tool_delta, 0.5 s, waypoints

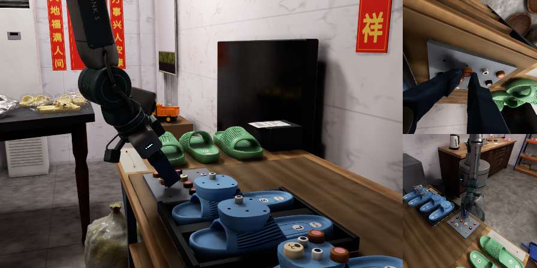R -73 273 828, 41 82 41, -43 -22 88, 18. Camera 322, 0 22 98, 100 0 0

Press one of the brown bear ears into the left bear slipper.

R449451438501501500497
